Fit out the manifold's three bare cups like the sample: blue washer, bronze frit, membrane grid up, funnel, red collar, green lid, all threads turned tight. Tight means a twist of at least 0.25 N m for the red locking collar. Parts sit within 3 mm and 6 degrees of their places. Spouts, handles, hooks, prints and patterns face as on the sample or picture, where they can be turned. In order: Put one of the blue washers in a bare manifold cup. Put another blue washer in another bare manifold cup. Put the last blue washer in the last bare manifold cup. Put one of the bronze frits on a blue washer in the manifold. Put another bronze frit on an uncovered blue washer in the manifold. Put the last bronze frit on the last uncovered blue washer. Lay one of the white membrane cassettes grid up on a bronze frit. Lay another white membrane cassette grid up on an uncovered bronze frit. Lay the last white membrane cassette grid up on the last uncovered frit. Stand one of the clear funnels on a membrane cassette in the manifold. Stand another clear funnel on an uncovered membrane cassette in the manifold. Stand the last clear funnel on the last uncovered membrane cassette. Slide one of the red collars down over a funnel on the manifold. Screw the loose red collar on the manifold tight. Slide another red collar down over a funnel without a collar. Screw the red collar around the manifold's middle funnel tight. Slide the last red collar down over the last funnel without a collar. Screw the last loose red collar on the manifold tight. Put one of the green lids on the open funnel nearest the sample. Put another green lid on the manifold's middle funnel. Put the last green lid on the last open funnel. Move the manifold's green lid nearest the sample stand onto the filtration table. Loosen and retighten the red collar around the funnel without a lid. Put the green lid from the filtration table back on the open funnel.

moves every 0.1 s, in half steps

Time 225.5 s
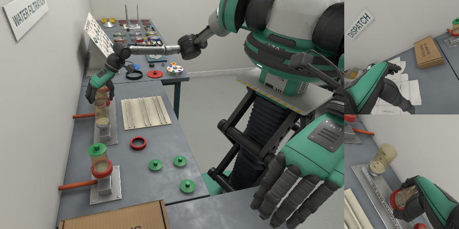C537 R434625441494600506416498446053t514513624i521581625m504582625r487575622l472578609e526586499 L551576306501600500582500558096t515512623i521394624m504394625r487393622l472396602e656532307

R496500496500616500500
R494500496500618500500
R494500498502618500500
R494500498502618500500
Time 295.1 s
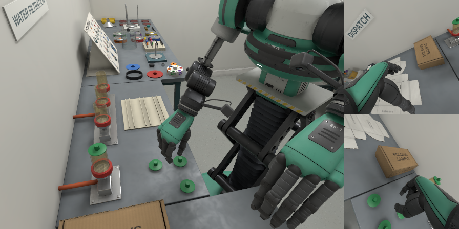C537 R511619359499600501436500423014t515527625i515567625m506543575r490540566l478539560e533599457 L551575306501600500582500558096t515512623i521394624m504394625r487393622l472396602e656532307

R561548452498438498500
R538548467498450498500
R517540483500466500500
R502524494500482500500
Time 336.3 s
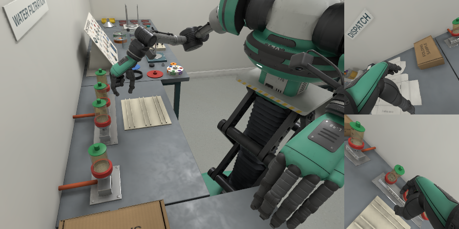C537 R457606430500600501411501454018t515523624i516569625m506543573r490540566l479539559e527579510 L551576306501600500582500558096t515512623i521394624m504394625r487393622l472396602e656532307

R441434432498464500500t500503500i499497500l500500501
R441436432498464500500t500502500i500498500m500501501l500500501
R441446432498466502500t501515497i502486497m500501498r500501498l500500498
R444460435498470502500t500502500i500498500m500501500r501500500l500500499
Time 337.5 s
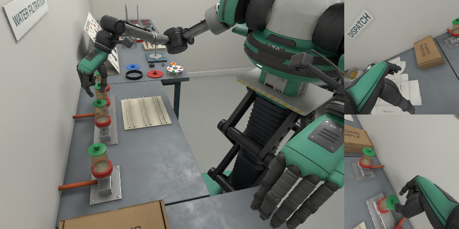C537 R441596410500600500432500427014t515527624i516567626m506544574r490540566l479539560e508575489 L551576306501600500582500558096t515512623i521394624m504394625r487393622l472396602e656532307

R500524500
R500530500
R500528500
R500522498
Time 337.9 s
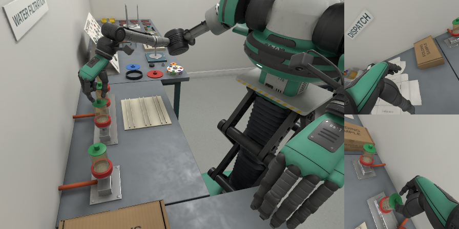C537 R441601410500600500432500427014t515527624i516567626m506544574r490540566l479539560e510576490 L551576306501600500582500558096t515512623i521394624m504394625r487393622l472396602e656532307

R500516500
R500512500
R500508500
hold
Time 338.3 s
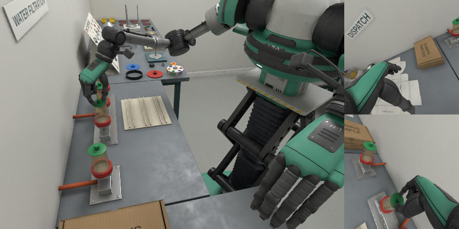C537 R441604410500600500432500427014t515527624i516567626m506544574r490540566l479539560e510577490 L551576306501600500582500558096t515512623i521394624m504394625r487393622l472396602e656532307

hold
hold
Rt500505500i500494500
hold
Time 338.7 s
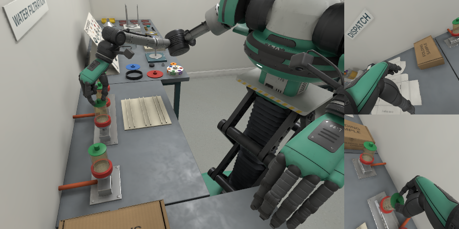C537 R441603410500600500432500427011t515529624i515565626m506544574r490540566l479539560e510577490 L551576306501600500582500558096t515512623i521394624m504394625r487393622l472396602e656532307

Ri500499499
R502500502
Rt500503499i501493498m500500499r500500499l500500499
Rm500500497r500500497l500500498
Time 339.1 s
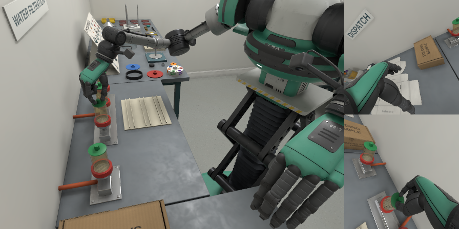C537 R441604410500600500432500427005t515533624i516560624m506544573r490540565l479539559e510577490 L551576306501600500582500558096t515512623i521394624m504394625r487393622l472396602e656532307

Rl500500497
Ri500498500m500500497r500500497
Rt500502499m500500497r500501498l500501498
Rr500501498l500501498
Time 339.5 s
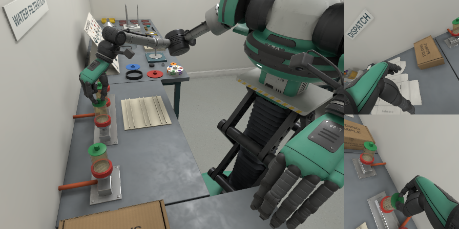C537 R441603410500600500432500427004t515532624i516558625m506544569r490541562l478540556e510577490 L551576306501600500582500558096t515512623i521394624m504394625r487393622l472396602e656532307

hold
Rt500502500
hold
hold
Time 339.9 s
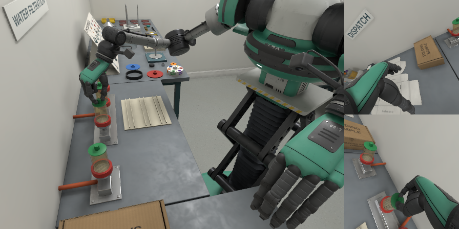C537 R441603410500600500432500427004t515532624i516558625m506544569r490541561l478540555e510577490 L551576306501600500582500558096t515512623i521394624m504394625r487393622l472396602e656532307

R500498500i500498500
R500496500t500503500
R500496500
R500492500t500504499i500497499
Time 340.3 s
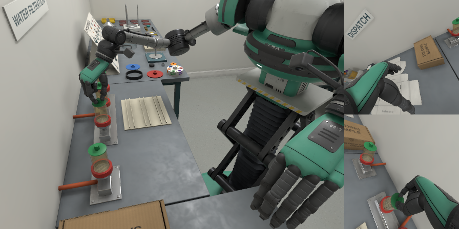C537 R441603410500600500432500427004t515533624i516558625m506544569r490541561l478540555e510577490 L551576306501600500582500558096t515512623i521394624m504394625r487393622l472396602e656532307

R500486500i500496499
R506470498
R518454493502500500500
R539460479i501496499
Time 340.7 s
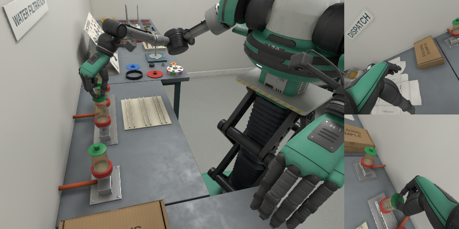C537 R443596409500600500432500427003t515533624i516558625m506544569r490541561l478540555e509576490 L551576306501600500582500558096t515512623i521394624m504394625r487393622l472396602e656532307

R564490464
R581524457
R583544457
R578558459
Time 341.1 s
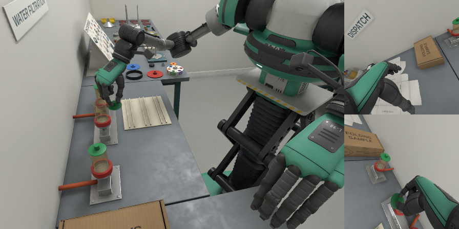C537 R459601401499600500432500427003t515533624i516558625m506544569r490541561l478540555e512579490 L551576306501600500582500558096t515512623i521394624m504394625r487393622l472396602e656532307

R572568461
R564578466
R554586470
R541590477
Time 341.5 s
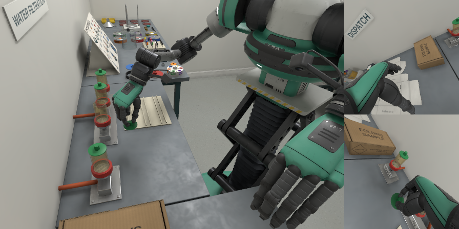C537 R472617394500600500432500427003t515533624i516558625m506544569r490541561l478540555e518586489 L551576306501600500582500558096t515512623i521394624m504394625r487393622l472396602e656532307

R527590486
R516580493
R508560497
R502536500
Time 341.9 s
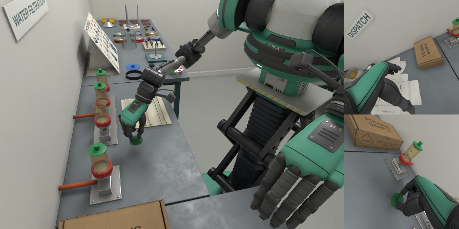C537 R475632393500600501432500427003t515533624i516558625m506544569r490541561l478540555e524590489 L551576306501600500582500558096t515512623i521394624m504394625r487393622l472396602e656532307

R500516500
hold
hold
hold
R500508500
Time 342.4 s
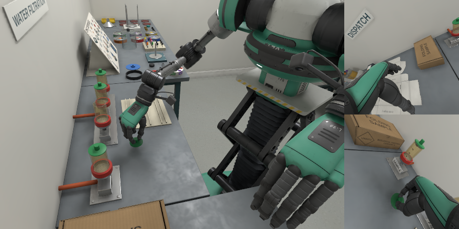C537 R475633393500600500432500427003t515533624i516558625m506544569r490541561l478540555e524591489 L551576306501600500582500558096t515512623i521394624m504394625r487393622l472396602e656532307

R500520500
R500526500
R500524500498500498500
R500520500
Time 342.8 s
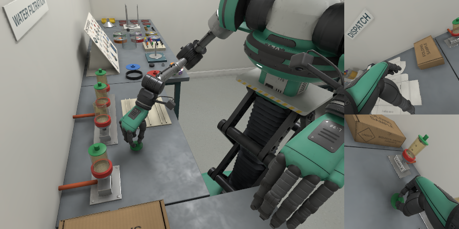C537 R475638393501600500432500427003t515533624i516558625m506544569r490541561l478540555e525592488 L551576306501600500582500558096t515512623i521394624m504394625r487393622l472396602e656532307

R500516502
R500510500
R500508500
hold
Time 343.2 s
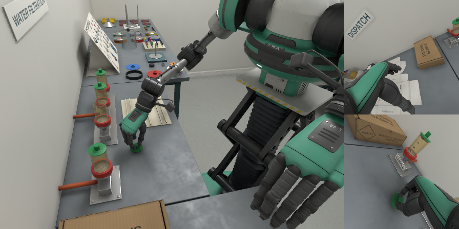C537 R475640393501600500432500427003t515533624i516558625m506544569r490541561l478540555e526592488 L551576306501600500582500558096t515512623i521394624m504394625r487393622l472396602e656532307

hold
hold
Rt501502500i500498500
Rt501500500i500500501
Rt500499500i500501500
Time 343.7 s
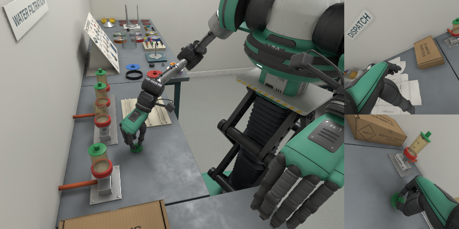C537 R475640393501600500432500427004t515532624i516558626m506544569r490541561l478540555e526592488 L551576306501600500582500558096t515512623i521394624m504394625r487393622l472396602e656532307

Rt500498500i500502500
Rt500498500i500503499
Rt500497500i500504500
Rt500493500i499510500m500500502r500500502l500500502
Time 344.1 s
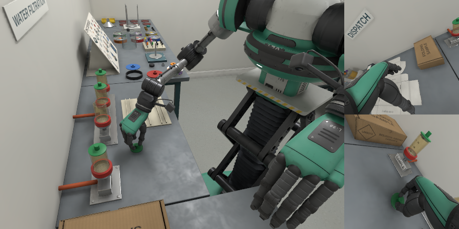C537 R475640393501600500432500427008t515530624i516561625m506544569r490541561l478540555e526592488 L551576306501600500582500558096t515512623i521394624m504394625r487393622l472396602e656532307

Rt500495500m500499503r500499503l500499503
Ri499507500m500499503l501499503
Rm500500502r500500502l501499502
Ri499500500m500500502r500500502
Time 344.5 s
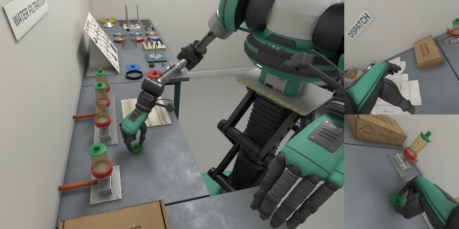C537 R475640393501600500432500427017t515525624i515570626m506543572r490540565l479539559e526592488 L551576306501600500582500558096t515512623i521394624m504394625r487393622l472396602e656532307

Rm500500502l500500501
hold
Rm500501501r500500501
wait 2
R502488500t500494500i500505500
R500472500500502500500t500489500i500511500
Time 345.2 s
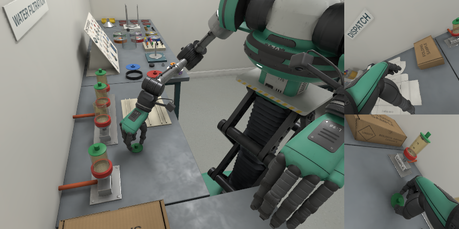C537 R475639393501600500432500427021t515522624i515572626m506544574r490540566l479539559e526592488 L551576306501600500582500558096t515512623i521394624m504394625r487393622l472396602e656532307

R496446500502510502500t500484500i500515500
R490424501504520504500t500484500i500516500
R470410502504528504500
R448406505504532504500
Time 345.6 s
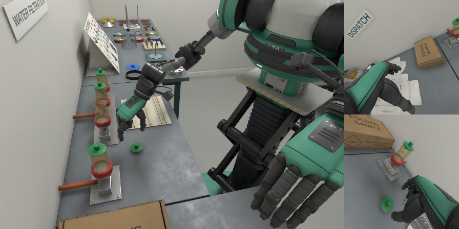C537 R471624393499600502422500438047t515505624i515590626m506544574r490540566l479539559e523591486 L551575306501600500582500558096t515512623i521394624m504394625r487393622l472396602e656532307

R428412509504534504500
R415422514504534504500
R409434526504534504500
R410438540504534504500
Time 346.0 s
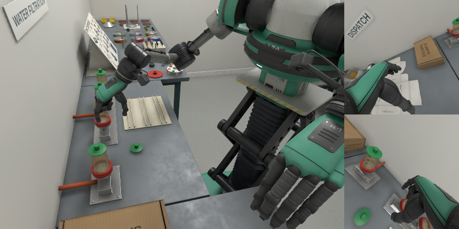C537 R453609397497600505409500458049t515503624i515590626m506544574r490540566l479539559e516587477 L551576306501600500582500558096t515512623i521394624m504394625r487393622l472396602e656532307

R427444555504532504500
R444452564504530504500
R466472556502524504500
R481490541502516504500
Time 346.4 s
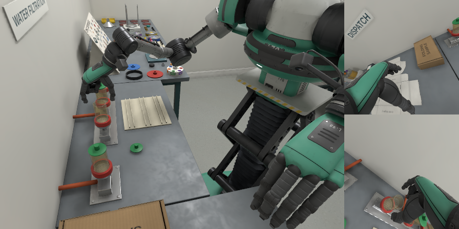C537 R443601408496600508403498476049t515503624i515590626m506544574r490540566l479539559e511583477 L551576306501600500582500558096t515512623i521394624m504394625r487393622l472396602e656532307

R493500522
hold
R500500500500500500500
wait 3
Rt500499500i500501500m500500501
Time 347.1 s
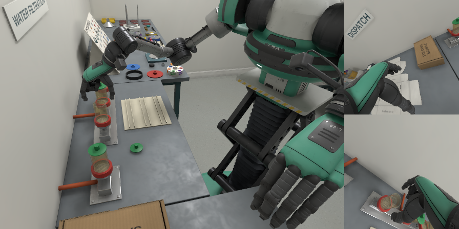C537 R442601410496600508402498478049t515503624i515590626m506544574r490540566l479539559e512583479 L551576306501600500582500558096t515512623i521394624m504394625r487393622l472396602e656532307

Rt500496500i502505500m499501511r500499505l500499501
Rt500491500i504510500m498510532r499501524l501498514
Rt500488499i505512499m498539546r496528550l499510538
Rt500489499i504508499m498559537r496557549l494542546
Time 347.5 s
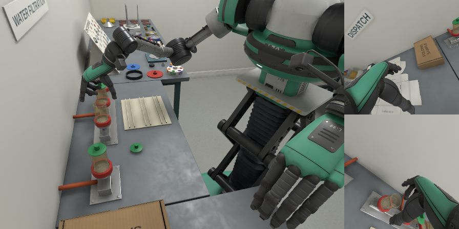C537 R442601410496600508403498478077t515492624i519603625m504567618r488552608l479541589e512583479 L551576306501600500582500558096t515512623i521394624m504394625r487393622l472396602e656532307

Ri502505499m500550517r499556528l492562528
Ri501502499m501523501r501535505l495550505
Rm500509499r501516498l499526493
Rr500510498l500510495
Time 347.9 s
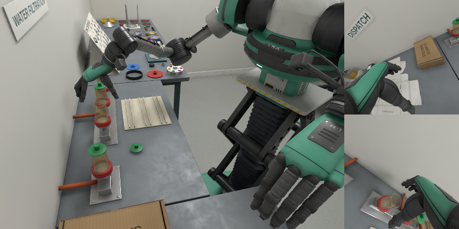C537 R442601410496600508403498478096t515488623i521602625m504605625r488602622l473599605e512583479 L551576306501600500582500558096t515512623i521394624m504394625r487393622l472396602e656532307

hold
hold
hold
R500518500t500505501i500502499m500499500r500498500l500499500
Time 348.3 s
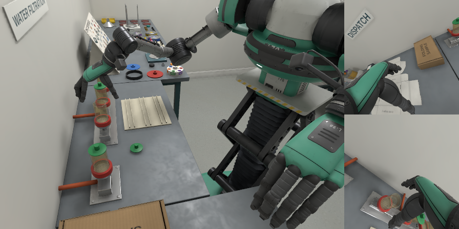C537 R442601410496600508403498478096t515488623i521601626m504606625r488606621l472604602e512583479 L551576306501600500582500558096t515512623i521394624m504394625r487393622l472396602e656532307

R500538500500502500500t500511501i500496500m500493500r500493500l500495503
R500556500t500515501i500491500m500488500r500488500l500492504
R498560500t500513500m500488500r500488500e515510509
R498564500t500505500m500488500r500489500l501493503e515510509
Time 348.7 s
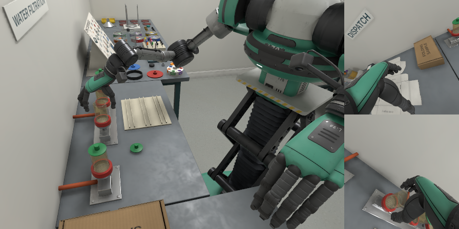C537 R442612410496600508402498479073t515505624i521591626m504594625r488593621l472596606e514585479 L551575306501600500582500558096t515512623i521394624m504394625r487393622l472396602e656532307

R500562500t500503500i501496499m500495500r500494500l501493503e514510507
R502556500i500498499m500495500r500497500
R500544500i500497500r500499500l500497501
R500532500t500504500i500501500m500499500
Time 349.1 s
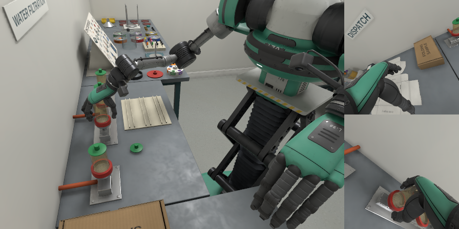C537 R442623410496600508402498479067t515506624i521588625m504588625r488588621l473589609e517587480 L551576306501600500582500558096t515512623i521394624m504394625r487393622l472396602e656532307

R500520500t500501500i500499500m500499500
hold
Rt500498500
Rt500499500
R500500500
Rt500503500i500497500m500497500r500497500l499501499
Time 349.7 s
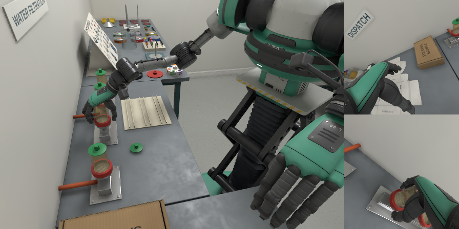C537 R442625410496600508402498479066t515507624i521588625m504587625r488588621l473587610e517588480 L551576306501600500582500558096t515512623i521394624m504394625r487393622l472396602e656532307

Rt500508500i500492500m500492500r500491500l499495499
Rt500512500i500488500m500488500r500488500l499492499
Rt500502500i500496500m500496500r500494500l500495499
Rt500510499i500496500r500498500
Rt501523497i500491499m500496499
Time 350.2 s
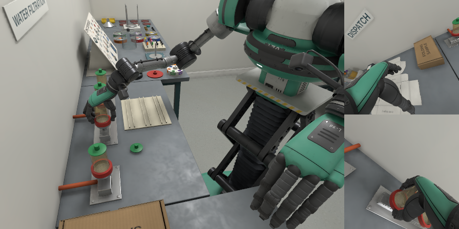C537 R442625410496600508402498479055t515511625i521581626m504581626r488578621l473580609e517588480 L551576306501600500582500558096t515512623i521394624m504394625r487393622l472396602e656532307

Rt502531494i500486498m500493498
Rt502529494
Rt502530493i499482497m501488498r500497500l500496500
Rm501488498
Rt501530493
hold
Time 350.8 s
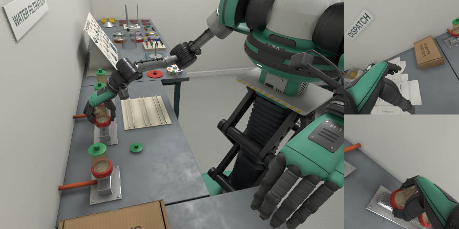C537 R442625410496600508402498479052t516514625i521581625m504581625r488575621l473577609e517588480 L551576306501600500582500558096t515512623i521394624m504394625r487393622l472396602e656532307

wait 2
R500498500498498500500
hold
R500498500498496500500
R500498500500494500500
